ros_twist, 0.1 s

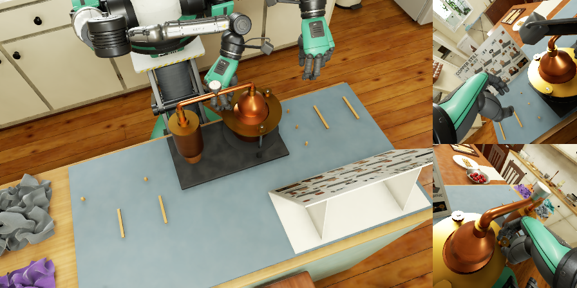R 461 108 190, 12 6 -99, 52 -85 1, 11, tips 7 34 122, 29 54 123, 7 66 126, -10 41 57, -22 41 51. L 479 328 265, -1 0 -100, -99 14 1, 34, tips 15 -22 124, 23 -71 126, 6 -72 125, -10 -40 66, -22 -39 59. Base. Camera 1020 -56 929, -51 10 -85, 31 95 -7

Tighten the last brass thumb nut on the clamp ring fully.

right_twist: {linear: {x: 0.002, y: 0.000, z: 0.004}, angular: {x: -0.02, y: 0.00, z: -0.36}}
right_gripper: {position: 0.000}
right_thumb: {thumb_x: 0.013, thumb_y: 0.003, thumb_z: -0.004}
right_index: {index_x: 0.000, index_y: 0.000, index_z: 0.000}
right_middle: {middle_x: 0.000, middle_y: 0.000, middle_z: 0.000}
right_ring: {ring_x: 0.003, ring_y: 0.014, ring_z: -0.010}
right_little: {little_x: 0.000, little_y: 0.000, little_z: 0.000}
left_twist: {linear: {x: 0.000, y: 0.000, z: 0.000}, angular: {x: 0.00, y: 0.00, z: 0.00}}
left_gripper: {position: 0.034}
left_thumb: {thumb_x: 0.000, thumb_y: 0.000, thumb_z: 0.000}
left_index: {index_x: 0.000, index_y: 0.000, index_z: 0.000}
left_middle: {middle_x: 0.000, middle_y: 0.000, middle_z: 0.000}
left_ring: {ring_x: 0.000, ring_y: 0.000, ring_z: 0.000}
left_little: {little_x: 0.000, little_y: 0.000, little_z: 0.000}
cmd_vel: {linear: {x: 0.000, y: 0.000}, angular: {z: 0.00}}
